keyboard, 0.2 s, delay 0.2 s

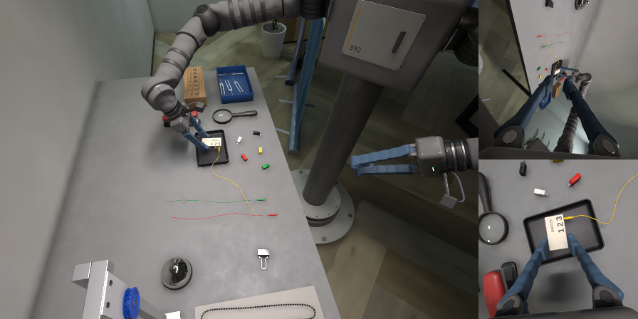R -132 725 656, 46 89 2, 3 0 -100, 38. L 283 500 375, -80 54 27, -58 -81 -7, 22. Camera 756, 0 78 62, 100 0 0

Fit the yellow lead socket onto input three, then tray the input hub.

R> x38
